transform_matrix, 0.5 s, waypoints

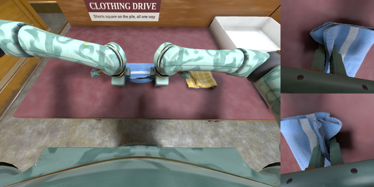R 489 -87 19, 37 -1 -93, -93 2 -37, 11. L 489 86 18, 37 0 -93, 93 -2 37, 11. Base. Head 0 62. Camera 197 0 406, 47 0 -88, 0 -100 0
right matrix: -0.026 -0.929 0.369 0.489 -1.000 0.023 -0.012 -0.087 0.002 -0.369 -0.929 0.019; gripper: 0.011
left matrix: 0.024 0.931 0.365 0.489 1.000 -0.024 -0.004 0.086 0.005 0.365 -0.931 0.018; gripper: 0.011
base: 0.000 0.000 0.000
head: 0.001 1.083

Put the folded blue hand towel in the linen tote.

right matrix: -0.025 -0.905 0.424 0.506 -1.000 0.023 -0.011 -0.088 0.000 -0.425 -0.905 0.064; gripper: 0.005
left matrix: 0.024 0.906 0.422 0.507 1.000 -0.024 -0.005 0.086 0.005 0.422 -0.907 0.062; gripper: 0.005
